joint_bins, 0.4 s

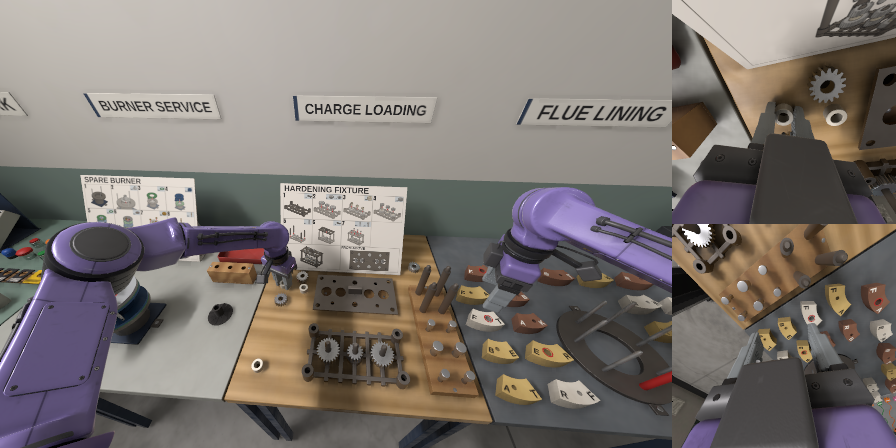R joints 135 69 57 114 -35 -114 11, 440 -311 1067, 0 0 -100, 92 -39 0, 66. L joints 109 28 43 80 -44 -68 34, 576 207 865, 0 0 -100, -37 -93 0, 26. Torso joints 756. Base. Camera 136 6 1483, 77 5 -63, 7 -100 0

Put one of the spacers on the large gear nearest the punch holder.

128 128 128 128 128 128 128 178 150 123 128 156 132 125 154 0 128 128 128 128
